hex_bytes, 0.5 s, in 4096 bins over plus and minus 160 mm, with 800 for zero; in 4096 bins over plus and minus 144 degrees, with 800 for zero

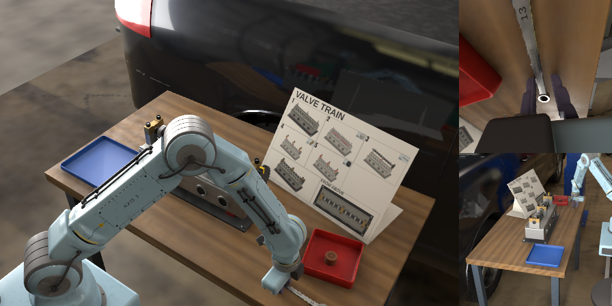R 144 1014 700, 9 99 6, -63 10 -77, 23. Base. Camera 1030, 0 64 77, 100 0 0

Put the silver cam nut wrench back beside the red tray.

80F7DA72B7FB7FA7FF8B8800800800
